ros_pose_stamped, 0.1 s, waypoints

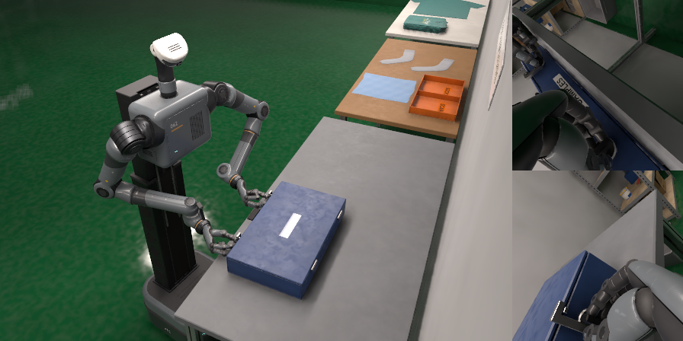R 423 -120 45, 89 45 -7, 42 -87 -25, 11, tips 16 30 124, 24 55 124, 6 61 124, -13 42 58. L 375 158 47, 89 46 -8, -43 87 24, 13, tips 17 -31 123, 25 -61 125, 6 -59 124, -13 -42 57. Base. Camera 1210 -1001 1237, -49 64 -59, 81 59 -2
right_pose: {position: {x: 0.4231, y: -0.1200, z: 0.0446}, orientation: {x: -0.727, y: -0.080, z: -0.638, w: 0.239}}
right_gripper: {position: 0.0114}
right_thumb: {thumb_x: 0.0161, thumb_y: 0.0303, thumb_z: 0.1237}
right_index: {index_x: 0.0243, index_y: 0.0553, index_z: 0.1236}
right_middle: {middle_x: 0.0056, middle_y: 0.0612, middle_z: 0.1245}
right_ring: {ring_x: -0.0134, ring_y: 0.0418, ring_z: 0.0577}
left_pose: {position: {x: 0.3746, y: 0.1578, z: 0.0468}, orientation: {x: -0.085, y: 0.729, z: 0.238, w: 0.636}}
left_gripper: {position: 0.0127}
left_thumb: {thumb_x: 0.0171, thumb_y: -0.0308, thumb_z: 0.1234}
left_index: {index_x: 0.0248, index_y: -0.0610, index_z: 0.1246}
left_middle: {middle_x: 0.0056, middle_y: -0.0590, middle_z: 0.1238}
left_ring: {ring_x: -0.0134, ring_y: -0.0417, ring_z: 0.0575}
base: {forward: 0.0000, left: 0.0000, turn_left: 0.000}

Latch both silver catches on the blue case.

right_pose: {position: {x: 0.4254, y: -0.1185, z: 0.0441}, orientation: {x: -0.729, y: -0.081, z: -0.637, w: 0.238}}
right_gripper: {position: 0.0209}
right_thumb: {thumb_x: 0.0171, thumb_y: 0.0286, thumb_z: 0.1237}
right_index: {index_x: 0.0253, index_y: 0.0693, index_z: 0.1246}
right_middle: {middle_x: 0.0056, middle_y: 0.0644, middle_z: 0.1246}
right_ring: {ring_x: -0.0135, ring_y: 0.0411, ring_z: 0.0610}
left_pose: {position: {x: 0.3764, y: 0.1601, z: 0.0449}, orientation: {x: -0.086, y: 0.730, z: 0.240, w: 0.634}}
left_gripper: {position: 0.0199}
left_thumb: {thumb_x: 0.0171, thumb_y: -0.0288, thumb_z: 0.1233}
left_index: {index_x: 0.0257, index_y: -0.0662, index_z: 0.1240}
left_middle: {middle_x: 0.0056, middle_y: -0.0650, middle_z: 0.1238}
left_ring: {ring_x: -0.0135, ring_y: -0.0400, ring_z: 0.0628}
base: {forward: 0.0000, left: 0.0000, turn_left: 0.001}
